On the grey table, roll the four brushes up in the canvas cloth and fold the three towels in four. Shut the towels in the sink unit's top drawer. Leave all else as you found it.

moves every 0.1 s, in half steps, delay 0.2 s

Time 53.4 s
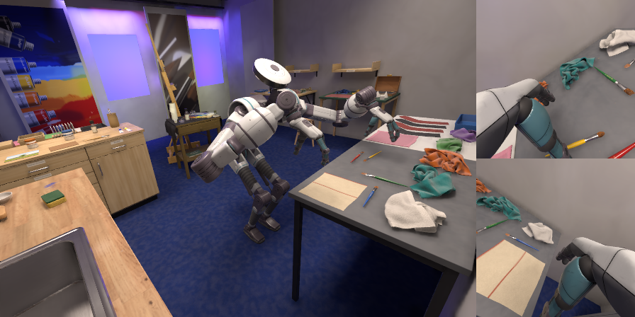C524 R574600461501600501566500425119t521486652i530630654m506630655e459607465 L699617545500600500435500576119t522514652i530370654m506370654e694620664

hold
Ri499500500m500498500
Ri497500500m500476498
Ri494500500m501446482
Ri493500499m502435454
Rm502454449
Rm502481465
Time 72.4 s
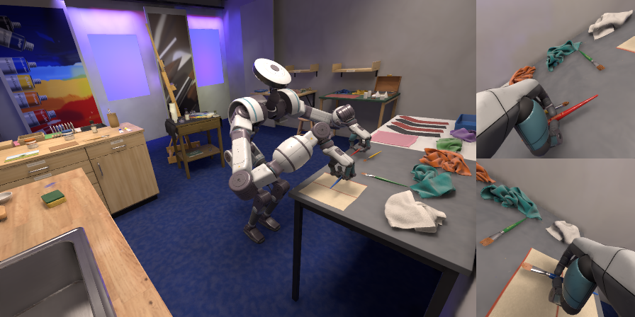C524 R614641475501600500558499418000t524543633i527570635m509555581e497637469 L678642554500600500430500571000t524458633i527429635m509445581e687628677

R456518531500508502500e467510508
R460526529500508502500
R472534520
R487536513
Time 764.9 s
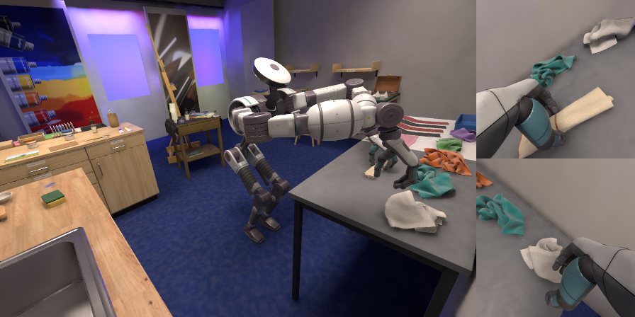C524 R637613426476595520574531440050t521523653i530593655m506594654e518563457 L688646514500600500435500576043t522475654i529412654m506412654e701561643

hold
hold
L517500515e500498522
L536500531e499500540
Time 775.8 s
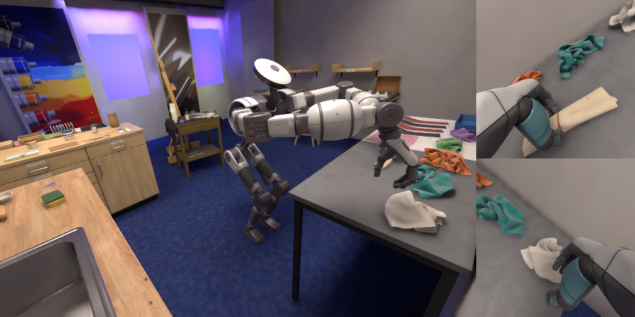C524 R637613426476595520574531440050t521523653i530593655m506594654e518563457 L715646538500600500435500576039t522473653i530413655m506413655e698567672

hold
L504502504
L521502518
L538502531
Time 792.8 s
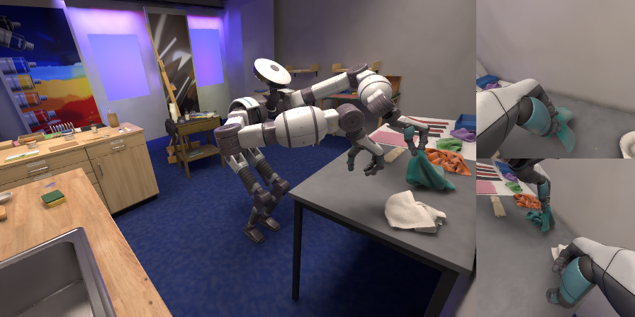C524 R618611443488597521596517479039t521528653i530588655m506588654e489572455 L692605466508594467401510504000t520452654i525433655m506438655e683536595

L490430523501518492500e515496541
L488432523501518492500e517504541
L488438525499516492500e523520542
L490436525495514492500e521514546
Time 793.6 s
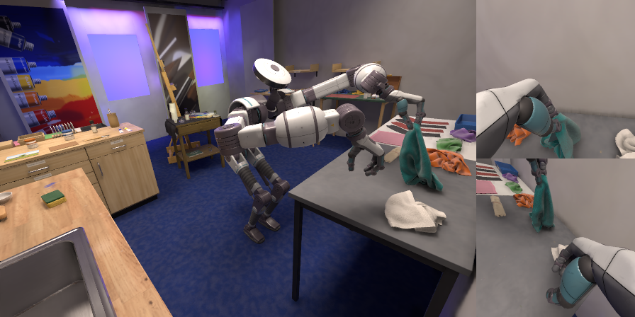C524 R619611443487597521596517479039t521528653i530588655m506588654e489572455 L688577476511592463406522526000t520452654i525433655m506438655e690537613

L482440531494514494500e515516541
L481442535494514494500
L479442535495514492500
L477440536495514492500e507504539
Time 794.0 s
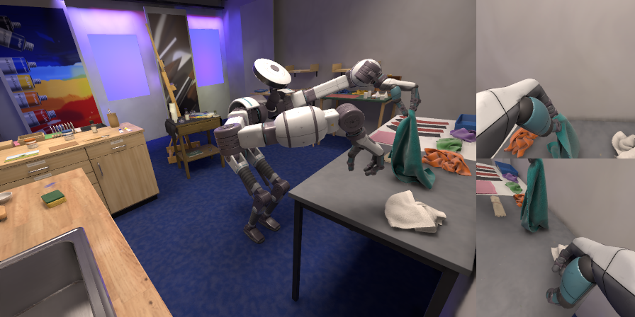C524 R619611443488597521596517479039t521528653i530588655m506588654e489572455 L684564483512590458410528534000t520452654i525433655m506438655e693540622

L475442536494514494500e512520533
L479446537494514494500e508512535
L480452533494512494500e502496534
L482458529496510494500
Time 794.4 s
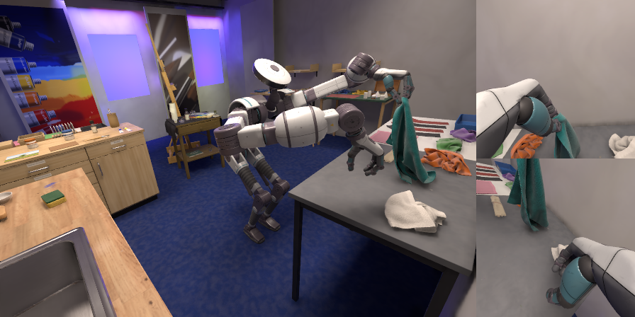C524 R618611443488597521596517478039t521528653i530588655m506588654e489572455 L679552490513587453416535542000t520452654i525433655m506438655e695541630

L484470521498508496500
L491480513498506498500e503510508
L496490506e504514498
Le502508496
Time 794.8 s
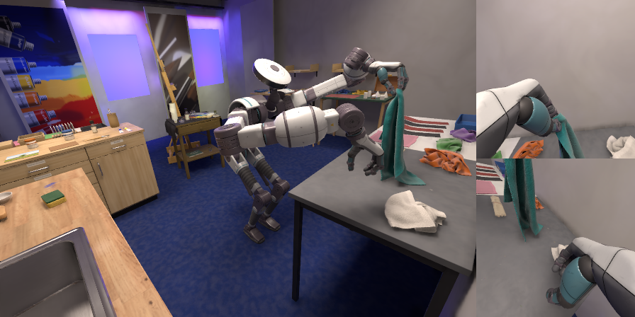C524 R618611443488597521596517478039t521528653i530588655m506588654e489573455 L676543496513585450421540546000t520452654i525433655m506438655e696541636

hold
hold
hold
hold
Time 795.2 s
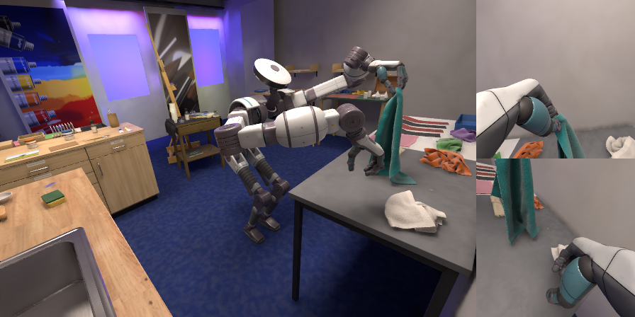C524 R619611443487597521596517479039t521528653i530588655m506588654e489572455 L676543496513585449421540547000t520452654i525433655m506438655e696542636

hold
hold
hold
hold
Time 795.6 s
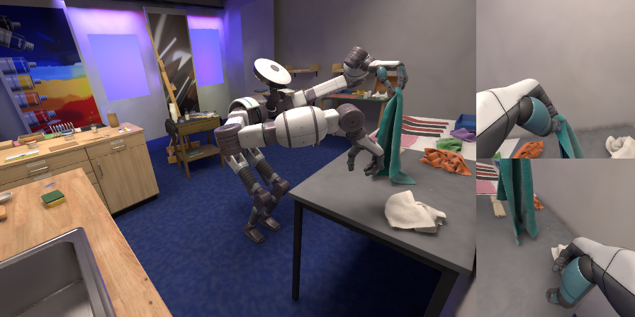C524 R619611443487597521596517479039t521528653i530588655m506588654e489572455 L676543496513585450421539547000t520452654i525433655m506438655e696542636

hold
hold
hold
hold
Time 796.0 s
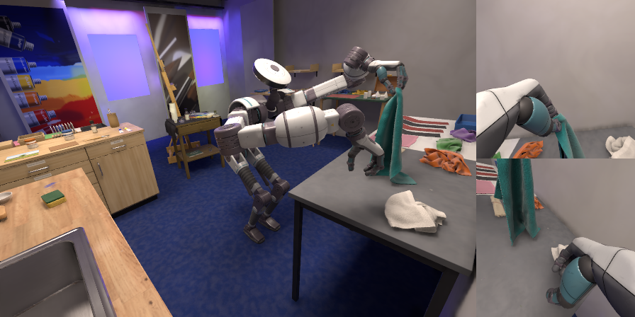C524 R619611443488597521596517479039t521528653i530588655m506588654e489572455 L676543496513585449421539547000t520452654i525433655m506438655e696542636

hold
hold
hold
hold
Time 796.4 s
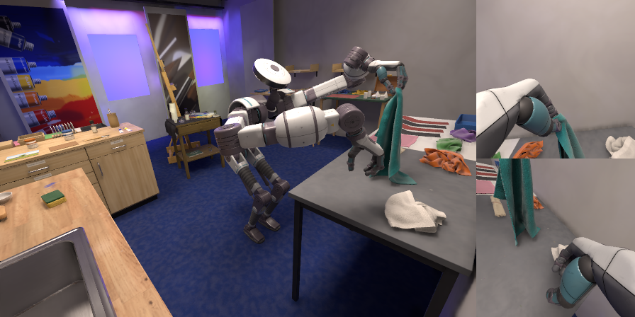C524 R619611443488597521596517479039t521528653i530588655m506588654e489572455 L676543496513585449421540547000t520452654i525433655m506438655e696542636

hold
hold
hold
hold
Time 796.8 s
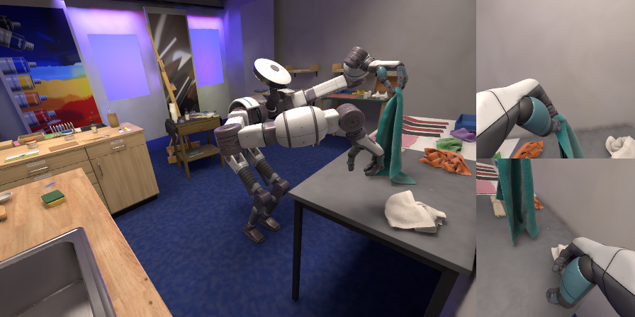C524 R619611443488597521596517479039t521528653i530588655m506588654e489572455 L676543496513585449421539547000t520452654i525433655m506438655e696542636

hold
hold
hold
hold
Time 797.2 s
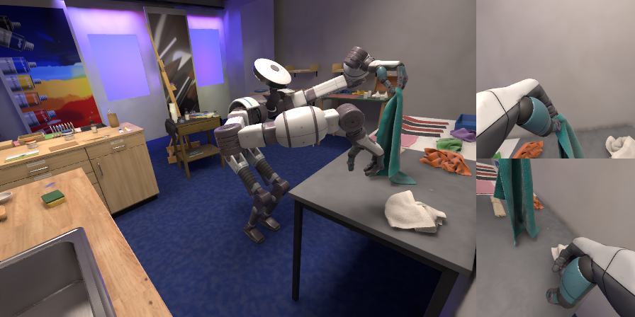C524 R619611443488597521596517479039t521528653i530588655m506588654e489572455 L676543496513585449421539547000t520452654i525433655m506438655e696542636

hold
hold
hold
hold
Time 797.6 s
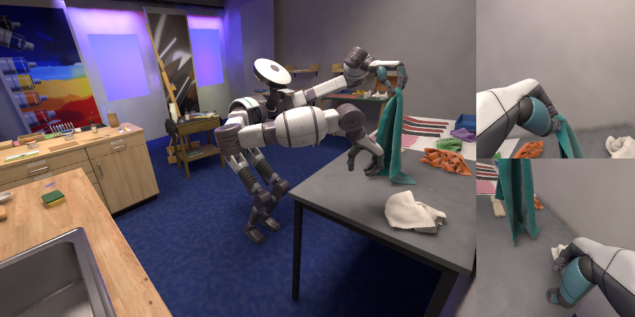C524 R619611443488597521596517479039t521528653i530588655m506588654e489572455 L676543496513585449421539547000t520452654i525433655m506438655e696542636

hold
hold
hold
hold
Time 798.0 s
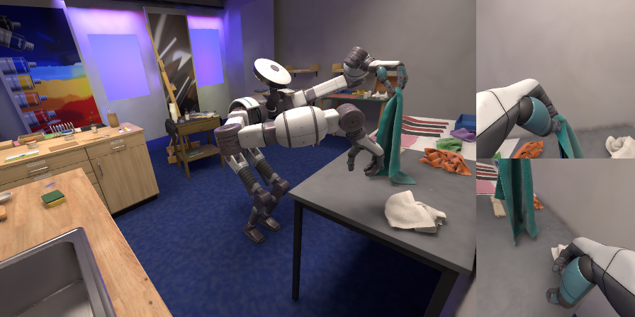C524 R619611443488597521596517479039t521528653i530588655m506588654e489572455 L676543496513585449421539547000t520452654i525433655m506438655e696542636

hold
hold
hold
hold
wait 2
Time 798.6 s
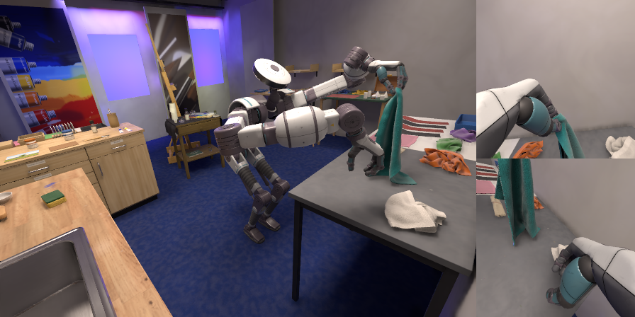C524 R619611443488597521596517479039t521528653i530588655m506588654e489572455 L676543496513585449421539547000t520452654i525433655m506438655e696542636

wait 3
L500498500502500498500
L500496500504502494500
L498494500507504490500
L498492500509504489500
L500488500513506485500e495492484
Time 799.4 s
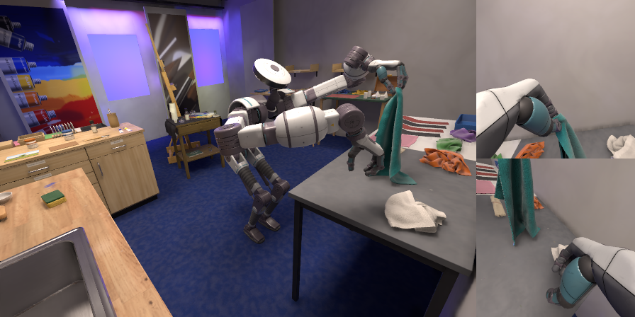C524 R619611443488597521596517479039t521528653i530588655m506588654e489572455 L676543496515586451422541548000t520452654i525433655m506438655e696541636

L500486500515506483500e500504478
L500488498515506481500
L500490498515506481500
L498486500515508481500
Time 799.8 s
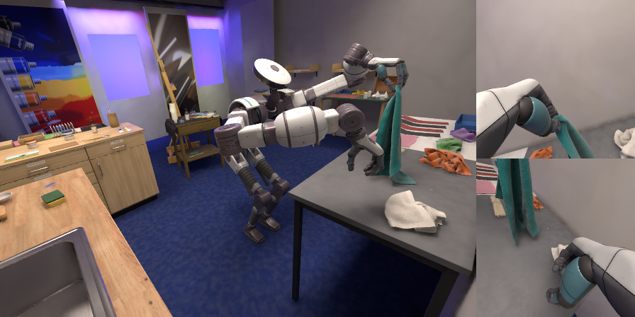C524 R619611443487597521596517478039t521528653i530588655m506588654e489572455 L676540496524588460430544556000t520452654i525433655m506438655e695540631

L498486500515508481500e495492484
L500486500515506481500e498502476
L500488498517506481500e498500478
L500490498517508481500e493488485
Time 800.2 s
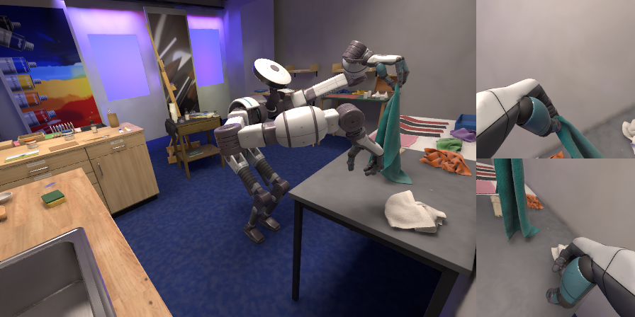C524 R618611443488597521596517479039t521528653i530588655m506588654e489572455 L676538497533589467438546564000t520452654i525433655m506438655e694538629

L498488500515508481500
L498488502515506481500
L498488502515506481500e495496482
L498488500517506481500e498506474
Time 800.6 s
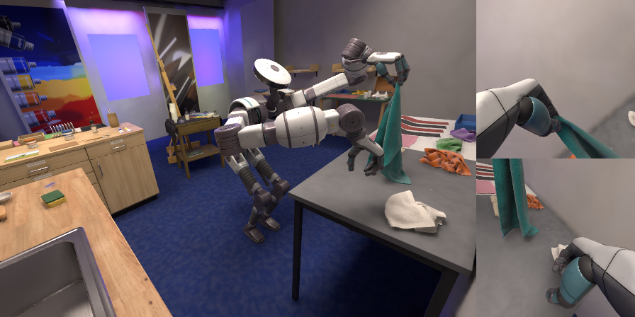C524 R619611443487597521596517479039t521528653i530588655m506588654e489572455 L677536497543587476448546572000t520452654i525433655m506438655e693537626

L500490498517506483500
L500490498515508483500
L498490500515508481500
L498488502515508481500
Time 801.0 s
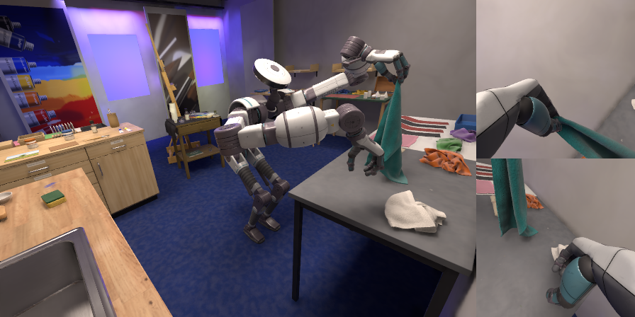C524 R619611443487597521596517479039t521528653i530588655m506588654e489572455 L677533497553583484457543579000t520452654i525433655m506438655e692536622

L498488502515506481500
L500490500515506481500e495494488
L500490498517506481500e499506482
L500490498517508481500e497502484
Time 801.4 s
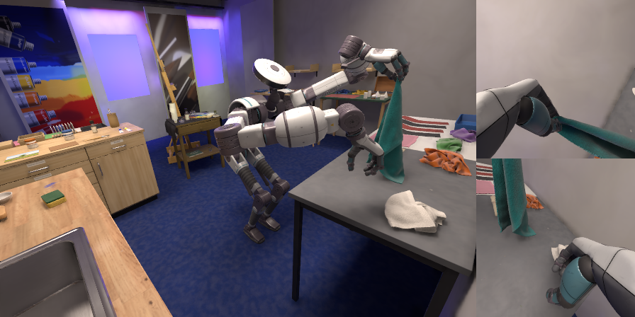C524 R618611443488597521596517479039t521528653i530588655m506588654e489572455 L677530497565575490468538587000t521452654i525433655m506438655e690533620

L500492500517508481500
L500490502515506481500
L498490502515506481500
L498490502515506481500
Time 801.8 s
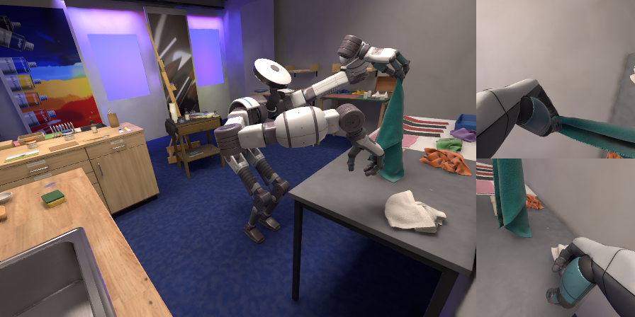C524 R619611443487597521596517479039t521528653i530588655m506588654e489572455 L678528498574567496478531592000t521452654i525434655m506438655e689532618

L500490500515508483500e497498492
L500490500517508483500e501510486
L502492500517508481500e501508488
L500492502515506481500e496494496
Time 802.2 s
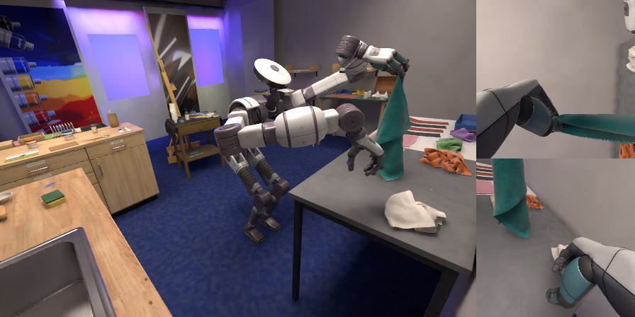C524 R618611443488597521596517478039t521528653i530588655m506588654e489573455 L678526498582557499486522596000t521452654i525434655m506438655e689531616

L500490502515506481500
L500490502515506481500
L500490502515506481500
L500492502515506485500
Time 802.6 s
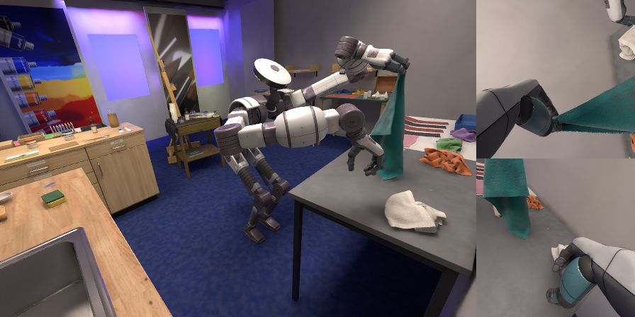C524 R618611443488597521596517479039t521528653i530588655m506588654e489572455 L678523498589545501493513599000t521452654i525434655m506438655e688530616

L500494502513506487500e500504496
L500496500509504491500e505514492
L500498500507502492500e505516488
hold
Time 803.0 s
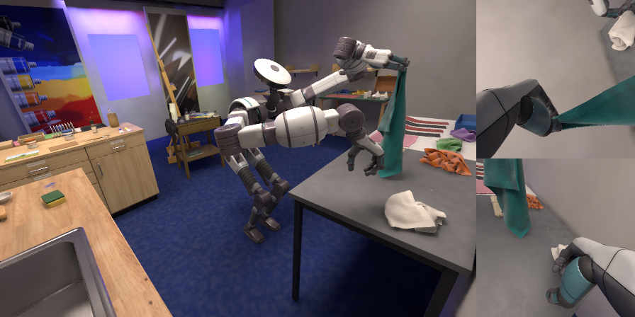C524 R618611443488597521596517479039t521528653i530588655m506588654e489572455 L678522499593536501498505600000t521452654i525434655m506438655e687529616

hold
hold
hold
hold
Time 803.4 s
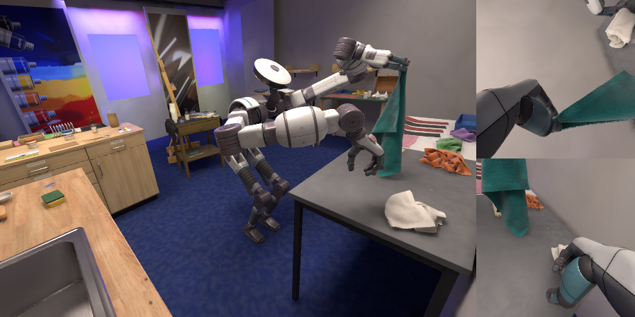C524 R619611443488597521596517479039t521528653i530588655m506588654e489572455 L679521499594534501498503600000t521452654i525434655m506438655e688531614

hold
hold
hold
hold
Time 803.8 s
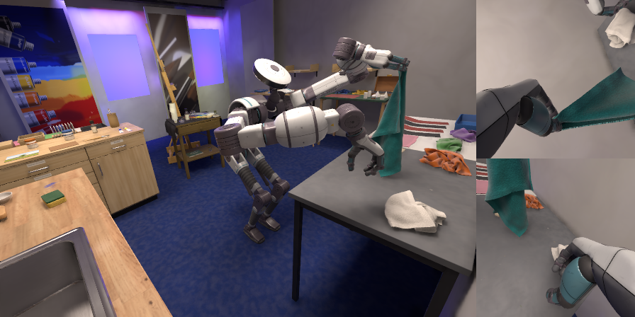C524 R619611443488597521596517479039t521528653i530588655m506588654e489572455 L679521499594534501498503600000t521452654i525434655m506438655e688531614

hold
hold
hold
hold
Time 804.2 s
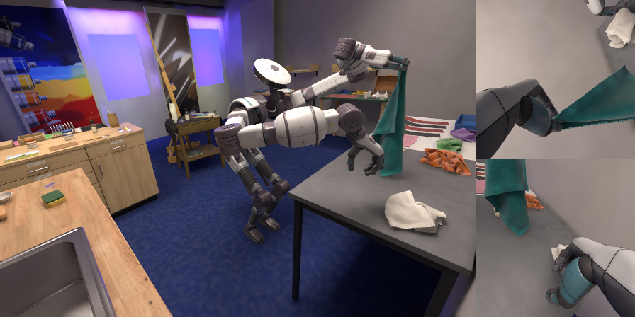C524 R619611443488597521596517479039t521528653i530588655m506588654e489572455 L679521499594534501498503600000t521452654i525434655m506438655e688531614

hold
hold
hold
hold
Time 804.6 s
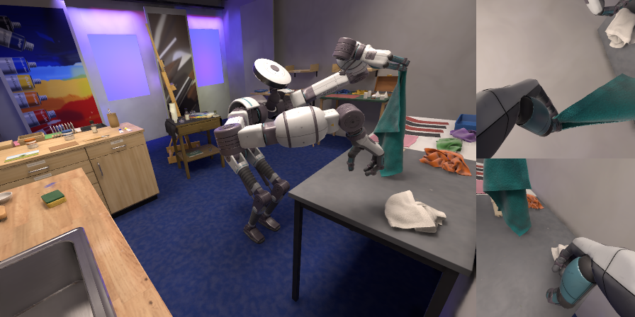C524 R619611443488597521596517479039t521528653i530588655m506588654e489572455 L679521499594534501498503600000t521452654i525434655m506438655e688531614

hold
hold
hold
hold
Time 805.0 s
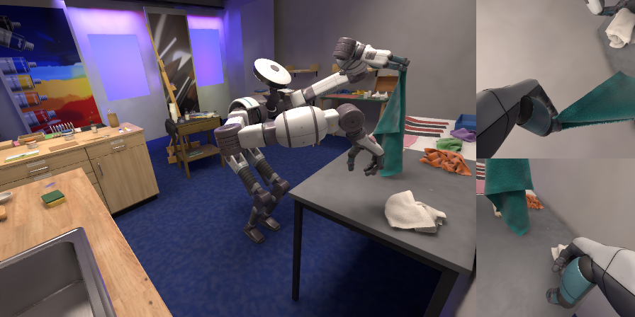C524 R619611443488597521596517479039t521528653i530588655m506588654e489572455 L679521499594534501498503600000t521452654i525434655m506438655e688531614

hold
hold
hold
hold
